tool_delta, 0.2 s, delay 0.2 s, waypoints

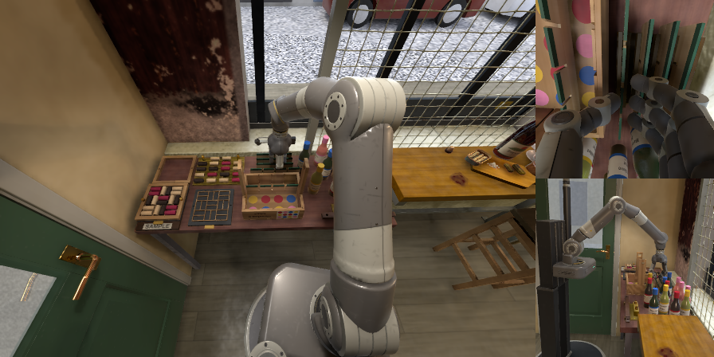R 49 687 608, 0 100 2, -4 -2 100, 10, tips 0 -18 176, 30 16 178, 0 16 178, -30 16 178. Base. Camera 1664, 0 80 60, 100 0 0

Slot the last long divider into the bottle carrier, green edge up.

R500502533500500500499t500502500i500498500m500498500r500498500 B500500500
